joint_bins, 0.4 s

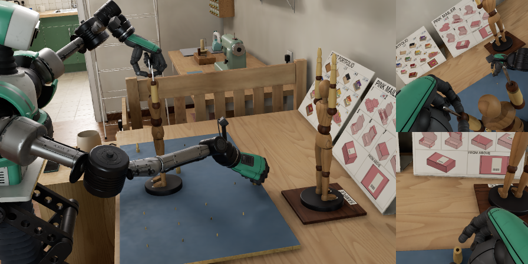R joints 71 24 -73 62 -136 38 -100, 718 -66 44, 20 54 -82, 94 -34 0, 19, tips 15 23 124, 15 70 125, 6 44 74, -10 40 66, -22 39 59. L joints 121 41 -80 116 84 -92 78, 437 49 358, -1 -10 -99, -100 0 2, 4, tips 18 -33 106, 19 -59 108, 7 -45 63, -10 -43 56, -22 -42 51. Torso joints 255. Base. Camera 385 -1270 679, 13 92 -36, 98 -16 -7

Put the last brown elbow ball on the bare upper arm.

127 127 127 125 127 126 128 30 128 131 128 128 125 128 128 128 128 128 128 128 128 128 128 128 128 128 128 128 128 128 19 127 132 130 127 122 129 128 128 128 128 128 128 128 128 128 128 128 128 128
